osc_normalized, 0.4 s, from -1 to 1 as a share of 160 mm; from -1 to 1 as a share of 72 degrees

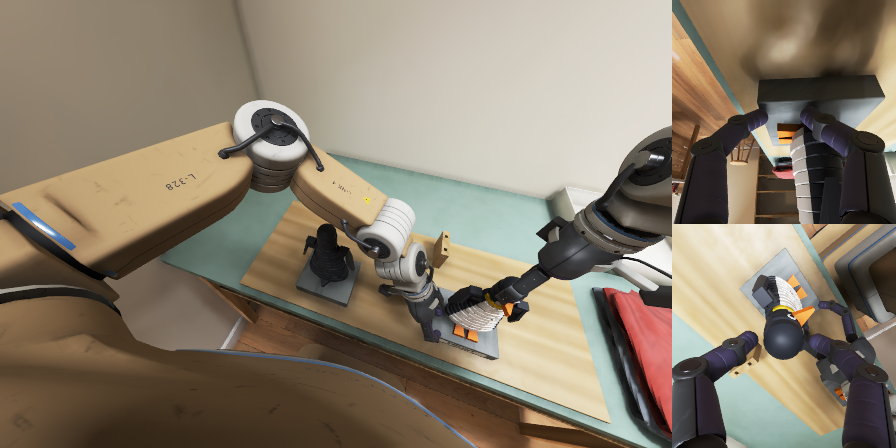R 329 -204 1011, -1 1 -100, -77 64 1, 48, tips 0 -32 145, 0 32 146. L 295 -140 835, 0 -54 -84, 100 -1 0, 30, tips 0 24 146, 0 -23 147. Base. Head 20 52. Camera 92 24 1364, 58 21 -79, 34 -94 0

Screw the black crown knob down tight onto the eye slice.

[0.002, 0.004, -0.001, -0.002, -0.008, 0.700, 0.23, 0.000, 0.000, 0.000, 0.000, 0.000, 0.000, 0.000, 0.000, 0.000, 0.000, 0.000, 0.000, 0.50, 0.000, 0.000, 0.000, 0.000, 0.000, 0.000, 0.000, 0.000, 0.000, 0.000, 0.000]
